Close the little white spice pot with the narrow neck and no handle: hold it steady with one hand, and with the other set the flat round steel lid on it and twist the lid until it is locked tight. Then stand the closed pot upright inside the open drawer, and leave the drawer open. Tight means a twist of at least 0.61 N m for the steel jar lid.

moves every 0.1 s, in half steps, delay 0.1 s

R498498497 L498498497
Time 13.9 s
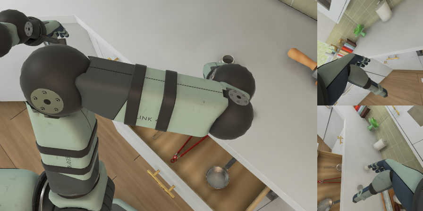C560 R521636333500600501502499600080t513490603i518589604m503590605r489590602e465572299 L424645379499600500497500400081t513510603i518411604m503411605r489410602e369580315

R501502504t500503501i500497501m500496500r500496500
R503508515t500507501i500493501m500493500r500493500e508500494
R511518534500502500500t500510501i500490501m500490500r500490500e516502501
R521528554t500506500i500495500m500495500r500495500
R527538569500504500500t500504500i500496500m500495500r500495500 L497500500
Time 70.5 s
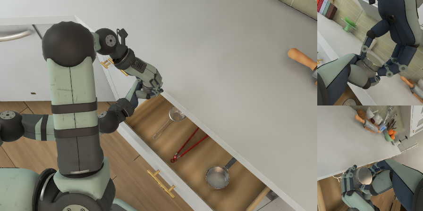C560 R482681372502600501594498466038t513513604i517566605m504562605r490555601e457591330 L490690373599504514514499401027t515479603i518438604m503442604r490441602e379678335

R503498498i499500500r500502500 Lt502476493m500503499
Rt500499500i500501500m500501500r500503500
Rm500501500
Rt501498500i500503500m500503500r500504500
Rt501494500i500506500m500507500r500509500
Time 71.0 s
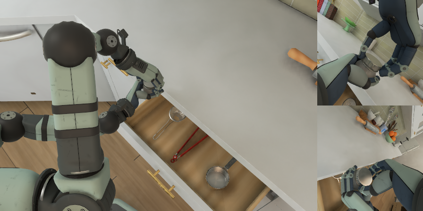C560 R482681372502600501595498468044t512510604i517569605m504564605r490559602e457591329 L490690373599504514514499401027t514479603i518438604m503442604r490441602e380678335

Rt501491499i500509500m500510500r500515501
Rt500494500i501507500r500513501
Rt500498500i501503500
Ri501499500 Lt502477493
R497498500500498500500t500501500i500498500m499501500
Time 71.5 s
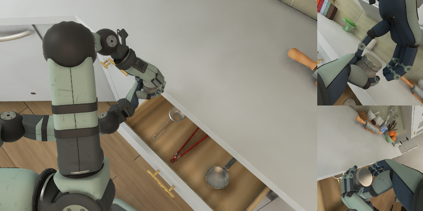C560 R482681372502600501595498468059t513503604i518577605m504574605r490574603e457591329 L490690373599504515515499401027t514479603i518438604m503442604r490441602e380678335

R498498501502490499500t500501500i500498500
R501496502503482500500
R503496505504468502500
R504498509504458502500e523486484
R503498508503466500500
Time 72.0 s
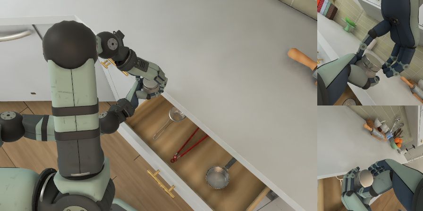C560 R483681374501600503599499486058t513504604i517575605m503574605r490575603e459588327 L490690373599504515515499401027t513479603i518438604m503442604r490441602e380678335

R501498504503478500500
R498498501503488500500
hold
hold
hold
R497498495500496500500t500503501i500499500m500498501r499499500
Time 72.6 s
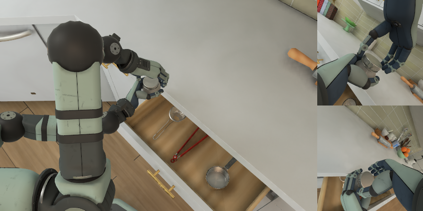C560 R484681375500600505600500501058t513504604i517575605m503574605r490575603e462586324 L490690373599504515515499401027t513479603i518438604m503442604r490441602e380678335

R494500495499492498500t500506501i500496500m500495501r499496500
Rt500505500i500496500m500495500
Ri500496500m500495500r500496500
Rt500503500i500496500r500497500
Rt500502500i500499500m500499500r500495500
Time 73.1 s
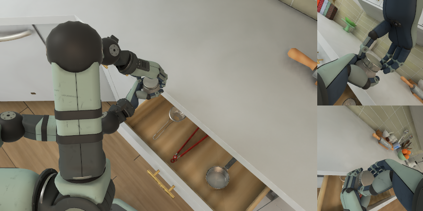C560 R483681375500600505600499505048t513509605i517570605m503568605r489570603e462586324 L490690373599504514515499401027t513479603i518438604m503442604r490441602e380678335

Rt500510499i500496499m500498499
Rt501517498i500492499m500496499 Lm501504498
Rt502526494i500487498m500493498
R498498497502502499500t502527493i500487498m501492498
R500498493503514500500t502531491i499483497m501487497r500498500
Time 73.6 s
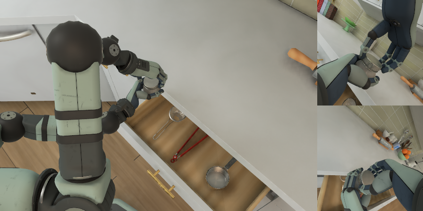C560 R483681375500600505600499504041t513513604i518566605m503568605r489566603e462586324 L490690372599504514514499401026t513479603i518438604m504442603r490441602e380678335

R500498490503526500500i499482496m501486497r500495500
R500498486503532500500t503530491r500495499
R497498482503532500500t505530491i499483497
R496498483502522499500t507531491m499485497r501495499
R496498488500510500500
